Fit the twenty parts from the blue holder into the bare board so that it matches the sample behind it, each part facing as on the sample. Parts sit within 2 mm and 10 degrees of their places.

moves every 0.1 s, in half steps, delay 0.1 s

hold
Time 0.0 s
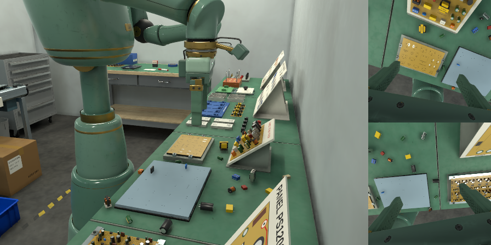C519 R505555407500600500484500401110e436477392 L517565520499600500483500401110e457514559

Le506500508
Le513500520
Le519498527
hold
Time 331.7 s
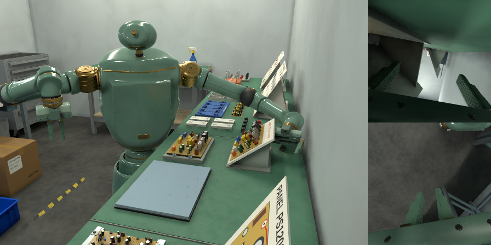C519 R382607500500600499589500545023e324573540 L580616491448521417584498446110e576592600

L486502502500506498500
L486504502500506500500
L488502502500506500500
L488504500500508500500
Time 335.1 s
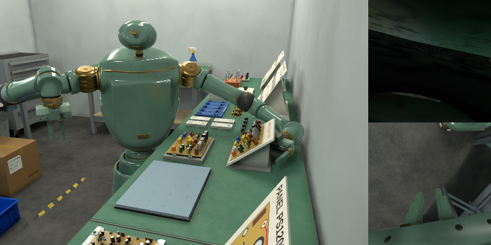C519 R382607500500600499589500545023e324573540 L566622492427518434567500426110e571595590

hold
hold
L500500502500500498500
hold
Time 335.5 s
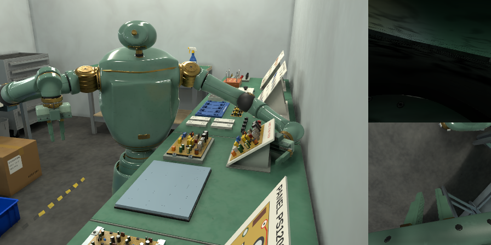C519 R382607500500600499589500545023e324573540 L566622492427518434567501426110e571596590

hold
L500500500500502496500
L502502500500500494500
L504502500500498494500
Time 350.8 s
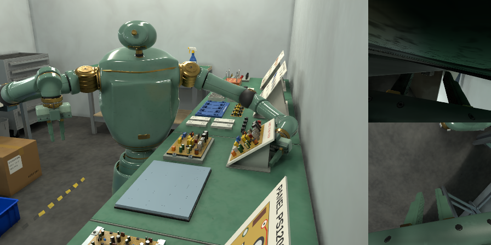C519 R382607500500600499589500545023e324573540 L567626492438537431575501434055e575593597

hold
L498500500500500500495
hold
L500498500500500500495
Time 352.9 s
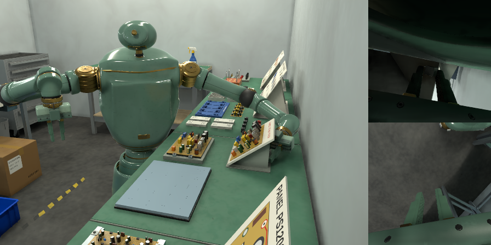C519 R382607500500600499589500545023e324573540 L571623492441532426578500437025e575593598

L532476498488486504500
L532476498490486504500
L530478500490486506500
L528482506490488504500
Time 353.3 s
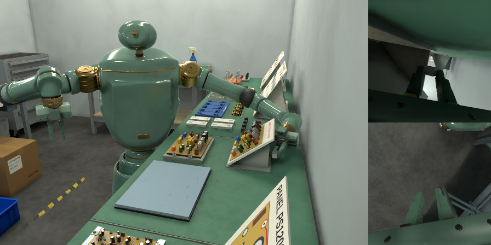C519 R382607500500600499589500545023e324573540 L578618492447524419584498445025e576593601

L524486516492492504500
L520490524496494502500
L516492528496496502500
L514494530498496502500
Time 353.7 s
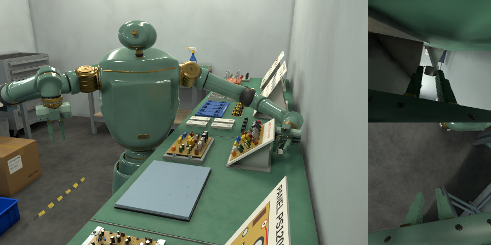C519 R382607500500600499589500545023e324573540 L583615495452519415587498450025e577593606

L514492530498496502500e508484530
L516492530496496502500
L516494532
L516496532498498502500
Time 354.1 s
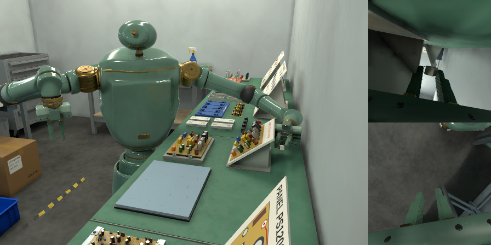C519 R382607500500600499589500545023e324573540 L586614501454517413588498453025e578590613

L516494530498496502500
L514492530498496502500
L514492530498494500500
L514496530502492500500
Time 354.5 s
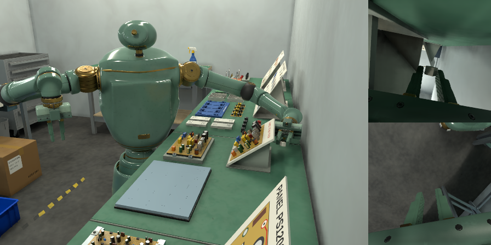C519 R382607500500600499589500545023e324573540 L590613508456515411590499456025e579587619

L516496530504490500500
L516494530506490500500
L514496530506490500500
L508498520
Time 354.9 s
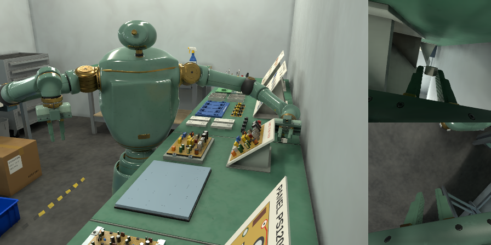C519 R382607500500600499589500545023e324573540 L593612514463518409593500462025e580580625

hold
L500498500500500500500
hold
hold
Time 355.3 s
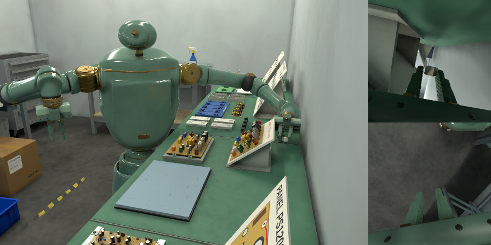C519 R382607500500600499589500545023e324573540 L594612515465519408593500464025e580579626

hold
L500498500
R500490502 L500490502
R500478502e500480504 L500478502e498488506
R498464502498500500500e500464508 L500462502e494484506
R498452504e502454510 L500450504498500500500e492480508
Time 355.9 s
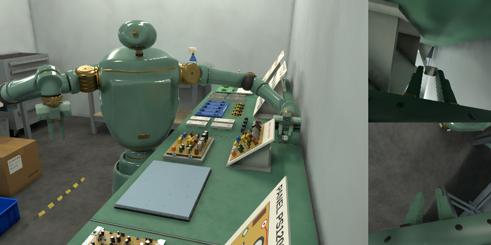C519 R382604500500600499589500545023e324569540 L594609515465519408593500464025e580577627

R500446504e504450508 L498444504e492476508
R500444500e504448506 L500444500500498500500e492472506
R500450500e504450508 L500452500e492474504
R500452502e504452508 L500452502e492472502
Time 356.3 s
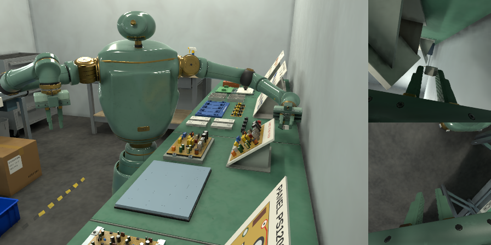C519 R382592501500600498589501545023e325558542 L594598516465519408593500464025e578571628

R500454502e502454508 L500454502e492472500
R500456500e502454508 L500454500e492470498
R500454500e504452508 L498454500e492470498
R500452500e504452508 L498452500e492466498
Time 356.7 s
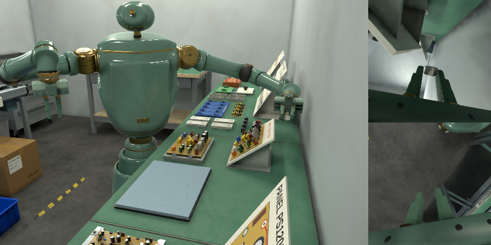C519 R382583501500600498589501545023e326548543 L594588516465519408593500464025e577565628

R498452500e504452508 L500452500e492464496
R500454500e504452508 L500456500e492466496
R500454500e504450506 L500454500e492466496
R500456500e504452506 L500456500e492466494
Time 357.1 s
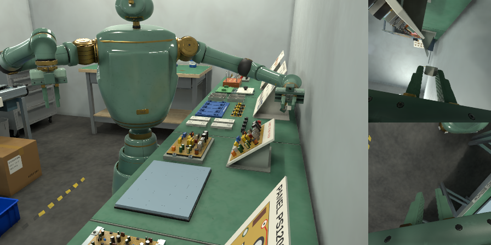C519 R382573501500600498589501545023e327538545 L594578516465519408593500464025e575558627

R500462500e502456508 L502464500e492468492
R500476500e502466506 L500478500502500500500e492476492
R500490498502500500500e502482502 Le494490494
R500498500
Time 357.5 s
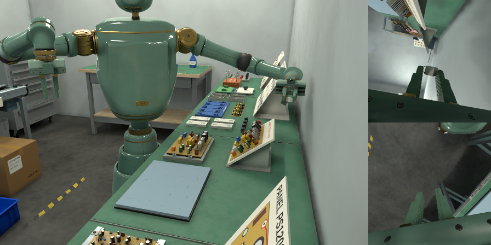C519 R382567501500600498589501545023e327531546 L594572516465519408593500464025e573553626

hold
hold
hold
hold
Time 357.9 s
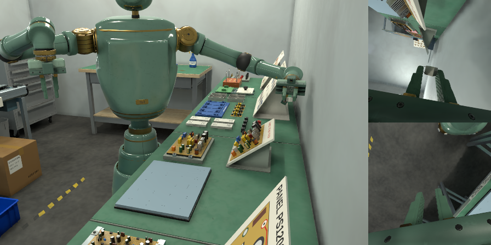C519 R382567500500600499589500545023e327531545 L594573515465519408593500464025e573553626

L498498498
L492498494
L482498488502502500500
L472500482502504498500e502494492
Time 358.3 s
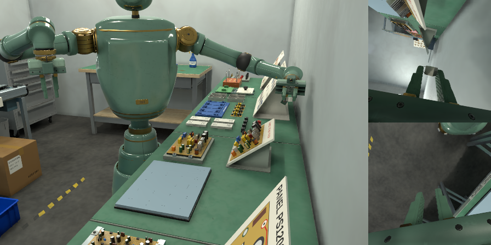C519 R382567500500600499589500545023e327531545 L593572515465520408593500464025e573553625

L462502476504504498500e504488490
L452504472504506498500e504486490
L444504472504506498500e504486488
L436508472506506498500e504484488
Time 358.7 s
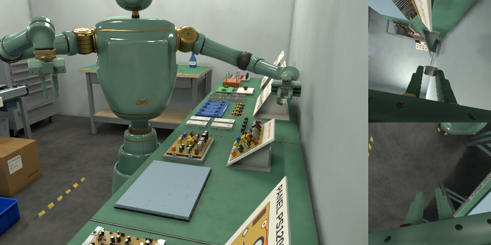C519 R382567500500600499589500545023e327531545 L584573509462523410592500461025e574551623

L428512474508506498500e504480490
L424518480508506496500e506476490
L422524490508504496500e506478496
L420532500510504496500e506474500
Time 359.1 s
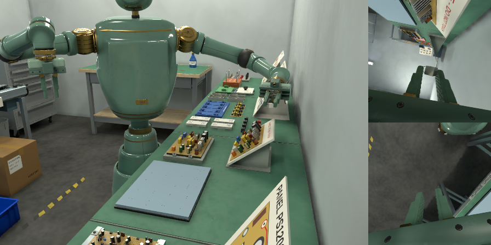C519 R382567500500600499589500545023e327531545 L569577504459528413590500457025e575547621

L416540514512502496500e508470504
L412552534514500494500e508472514
L412566562516494492500e508476532
L426564578514492494500e508478540
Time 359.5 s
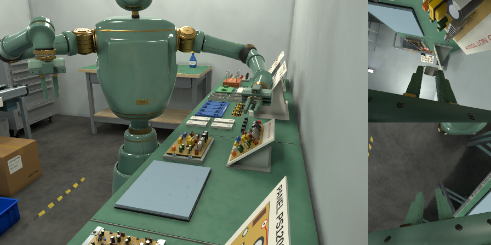C519 R382567500500600499589500545023e327531545 L551587508460537416590501457025e576541624

L448546572510492496500e506478532
L468528552508494498500
L480516532506494498500
L488512524e504474500
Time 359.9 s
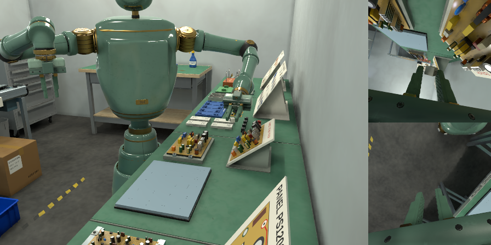C519 R382567500500600499589500545023e327531545 L541596522467545417593501463025e578536628

L490508522502496500500e502480498
L490508522504496500500e502480500
L492510524504496498500e502480500
L490508524504496498500e502480498
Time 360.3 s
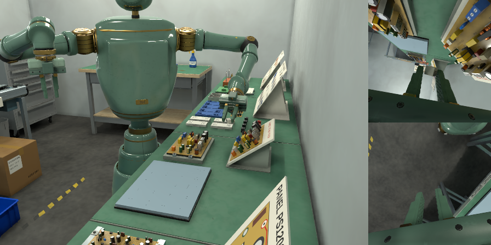C519 R382567500500600499589500545023e327531545 L539598526469547417594501466025e578532628

L490508524504496500500e500488500
L492508522504494500500e500490500
L492506522e500490500
L492504518502496500500
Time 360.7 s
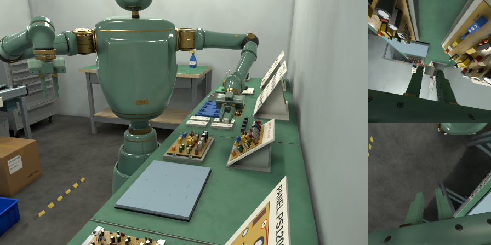C519 R382567500500600499589500545023e327531545 L537600531473549417595501470025e578529629

L494504514
L496502510502498498500
L496502508
hold
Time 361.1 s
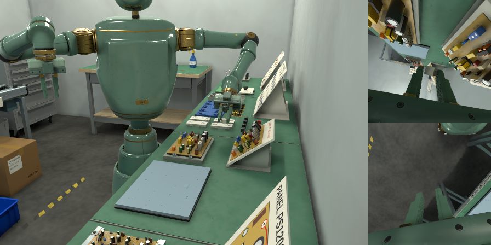C519 R382567500500600499589500545023e327531545 L536600534475550417596501471025e578528629

hold
hold
L500502500
L500508500
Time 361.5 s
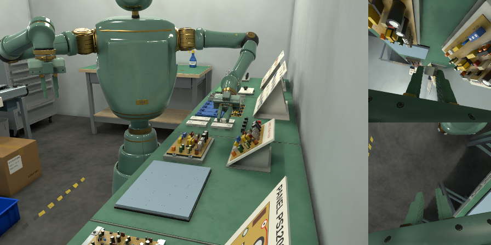C519 R382567500500600499589500545023e327531545 L536601534475550417596501471025e578528629

L500522500
L500538500e498526490
L500554502e496540486
L500564502498498502500e494546482
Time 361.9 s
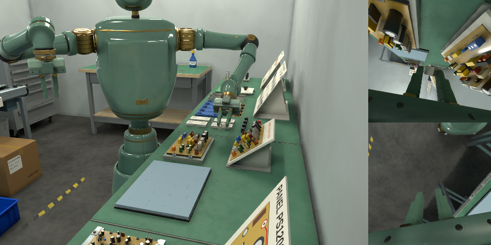C519 R382567500500600499589500545023e327531545 L536608534475550417596501471025e578533626

L502568502
L500568502
L500558502
L500546502
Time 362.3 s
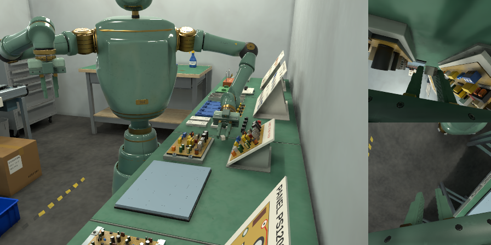C519 R382567500500600499589500545023e327531545 L536622534475549417596502472025e576542621

L502530502
L500516500
hold
L500500500
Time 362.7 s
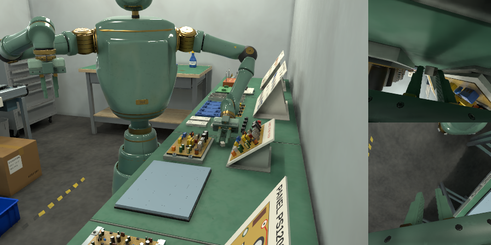C519 R382567500500600499589500545023e327531545 L536626534475549417596501472025e575544620

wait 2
L500500502
L500502500
L500504500
L500506500
hold
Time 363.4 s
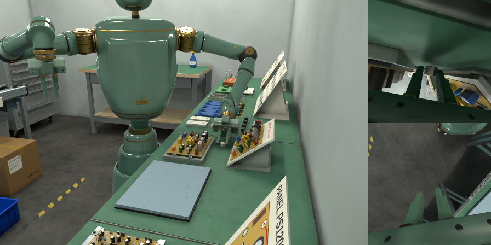C519 R382567500500600499589500545023e327531545 L536627534475549417596501472025e575545619

L500502502
L500502502
L500504500
L498504500
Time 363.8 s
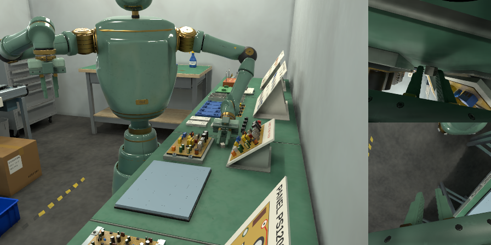C519 R382567500500600499589500545023e327531545 L536628534475549417596501472025e575545619

L500500500
hold
hold
hold
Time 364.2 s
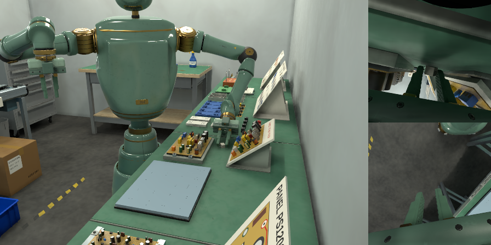C519 R382567500500600499589500545023e327531545 L536628534475549417596501472025e575545619

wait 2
L500500502500500500514
L500500502500500500513
hold
L498498500
hold
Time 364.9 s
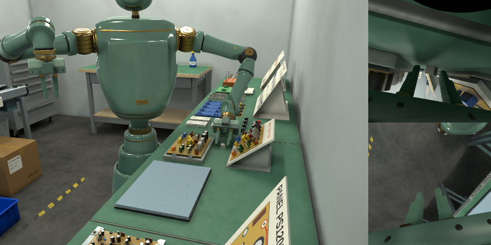C519 R382567500500600499589500545023e327531545 L536628534475549417596501472038e575545619

L500494500
L500490500
L500484500
L500478500
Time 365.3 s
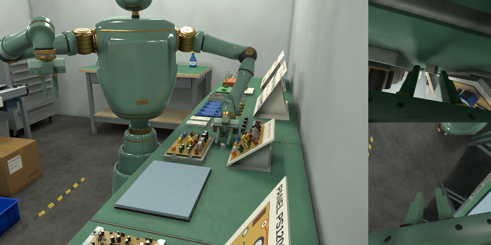C519 R382567500500600499589500545023e327531545 L536627534475549417596501472038e575544620

L500472500
L500470502
L500478502
hold
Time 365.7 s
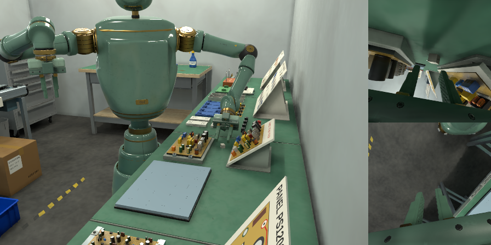C519 R382567500500600499589500545023e327531545 L536621534475549417596501472038e576541622

hold
hold
hold
Le500506510
L500500500e498514514
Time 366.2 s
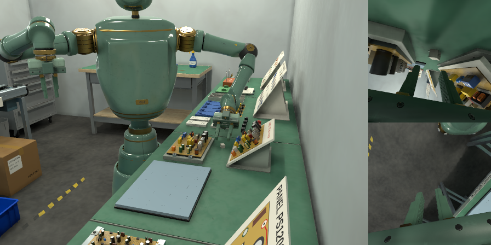C519 R382567500500600499589500545023e327531545 L536621534475549417596501472038e576542623

Le498514518
L500496500502500502500
L498486500506500512500
L494476498512500520500
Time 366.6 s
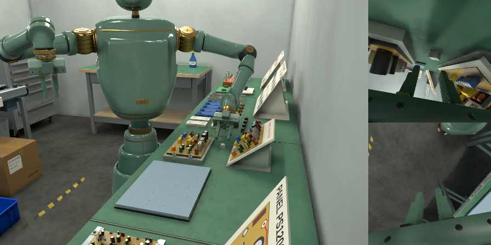C519 R382567500500600499589500545023e327531545 L536620534473550418596505472038e576543626

L494474500514504520500
L492474498514508518500
L494478500512510512500e498512520
L494480500512512508500e496522526
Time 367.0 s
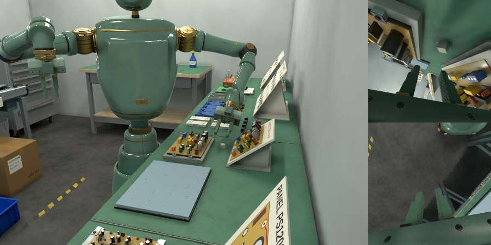C519 R382567500500600499589500545023e327531545 L535615533463554424593520469038e577542629

L494484502512518504500e496520520
L496484500512520498500e498510504
L494486500512524494500
L494492500512526490500
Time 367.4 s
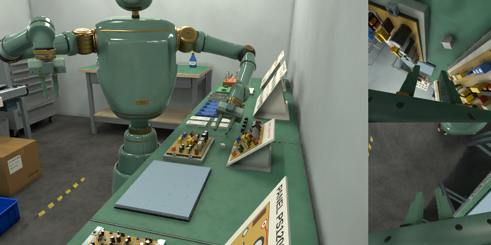C519 R382567500500600499589500545023e327531545 L533612534453560435588523458038e576545631

L494496500512528486500
L496502502512530482500
L496506502512534478500
L496510502512536474500
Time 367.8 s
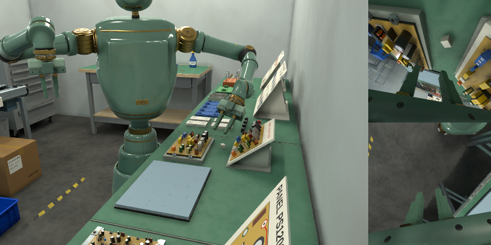C519 R382567500500600499589500545023e327531545 L532612534449571452579517441038e576545625

L498514504514536470500
L500518504516538466500
L502522504516540462500
L502526504516542458500
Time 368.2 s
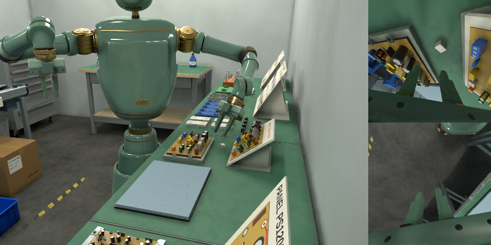C519 R382567500500600499589500545023e327531545 L532616535457586473563507422038e574545615

L504528504516546456500
L506528504516548452500
L506528502516550446500
L508526502516546446500
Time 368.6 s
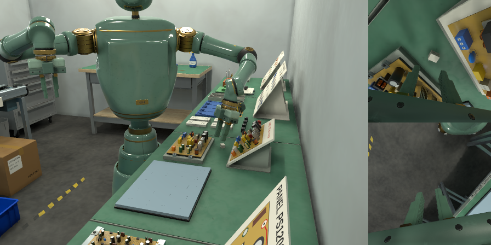C519 R382567500500600499589500545023e327531545 L533622535483598494534501406038e570545601

L506516500510530464500
hold
hold
hold
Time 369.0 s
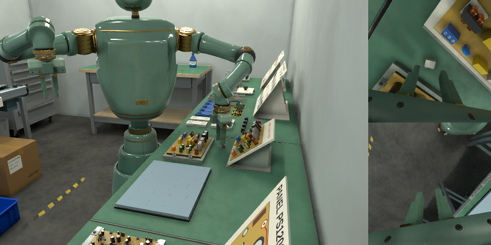C519 R382567500500600499589500545023e327531545 L534624535498600500521501402038e567544595

hold
hold
L498500502
hold
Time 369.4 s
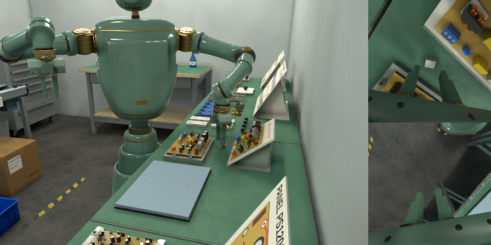C519 R382567500500600499589500545023e327531545 L534624535498600500521500402038e567544595

L498500500
hold
hold
L500500502
L500502502
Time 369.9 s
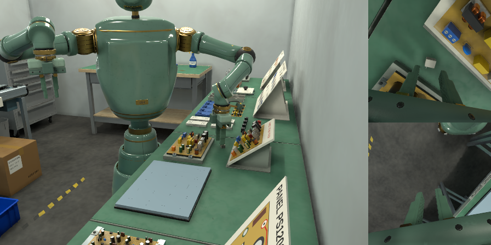C519 R382567500500600499589500545023e327531545 L534625535498600500521500402038e567544595

L502504502500502500500
L502508502
L500510502
L500510502
